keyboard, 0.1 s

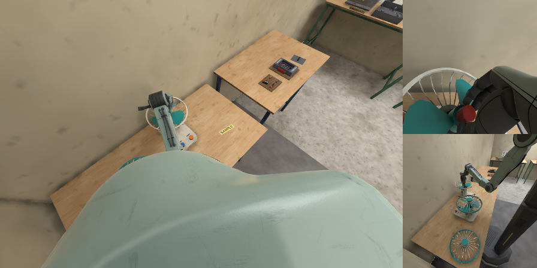R -211 743 546, 1 100 -1, -9 1 100, 33, tips 20 30 149, 31 82 150, 9 82 150, -13 49 77. Base. Camera 975, 0 89 46, 100 0 0

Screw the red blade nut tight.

> d1 s1 q7
